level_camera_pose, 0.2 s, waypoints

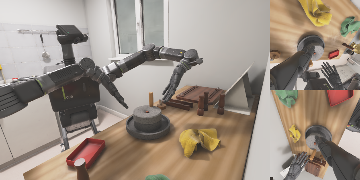R -39 177 651, 97 4 22, -2 99 -11, 30, tips 56 104 74, 27 144 97, 4 153 102, -18 145 97, -39 119 90. L 120 176 687, -97 4 -23, -6 -99 9, 29, tips 55 -104 75, 27 -143 97, 4 -153 102, -18 -145 97, -40 -122 87. Base. Camera 416, -2 29 96, 100 7 0
R490544413597504522498599489030t500500500i500500500m500500500r500500500l500500500 L530544422403504477494401509029t500500500i500500500m500500500r500500500l500500500 B500500500

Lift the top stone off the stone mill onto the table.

R491547413r500499501l500502497 L530547421403504478494401509030r500500501l499498497
